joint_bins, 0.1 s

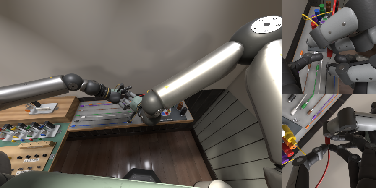R joints 115 5 -117 129 -56 -53 141, 499 82 1072, 74 40 -54, 6 76 64, 1, tips 0 -12 144, 23 41 147, 0 7 145, -23 41 147. L joints 87 65 -96 121 -36 11 159, 505 102 1046, 20 -74 -64, -97 -22 -6, 23, tips 0 21 129, 23 -103 129, 0 -19 131, -23 -103 129. Torso joints 785. Base. Camera 135 9 1512, 69 6 -72, 8 -100 0

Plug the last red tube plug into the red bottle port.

128 128 128 128 128 128 128 0 128 128 128 128 128 128 128 128 128 128 128 128 128 128 128 128 128 128 128 46 128 128 128 128 128 128 128 128 128 128 128 128 128 128 128 128
